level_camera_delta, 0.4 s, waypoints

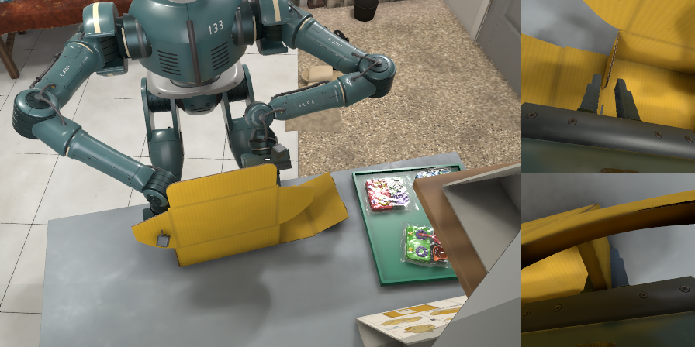R -218 1050 624, 0 100 0, -97 0 -25, 9. L 19 988 698, 14 79 -60, -97 0 -23, 22. Base. Camera 1824, -1 79 62, 100 1 0

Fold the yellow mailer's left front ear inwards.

R500504500501500500491 L499469555524485498488 B500500500
